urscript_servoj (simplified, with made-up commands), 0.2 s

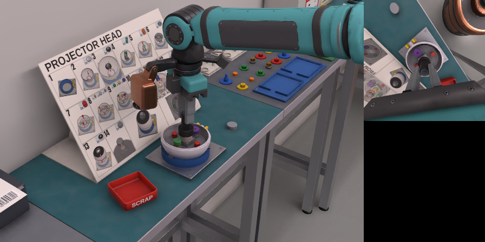R joints -5 0 104 0 76 -67, 653 51 121, 0 0 -100, -95 32 0, 21. Camera -72 837 803, 57 -61 -55, -73 -69 1
servoj([-0.0873, 0.0042, 1.8076, -0.0037, 1.3232, -1.1607])
rq_move(206)

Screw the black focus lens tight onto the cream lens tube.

servoj([-0.0878, 0.0068, 1.8051, -0.0010, 1.3283, -0.5939])
rq_move(212)
